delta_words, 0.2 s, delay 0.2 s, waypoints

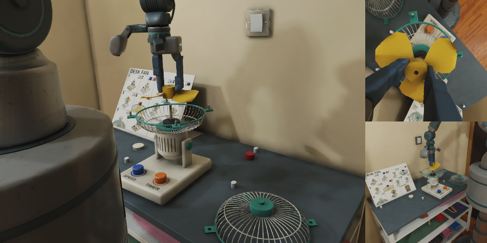R -66 183 834, 1 100 -1, -97 1 26, 40. Base. Camera 464, -1 33 94, 100 4 0

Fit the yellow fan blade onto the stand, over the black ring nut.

R right 1 down 18 near 3 cw 1 close 10 B501500500
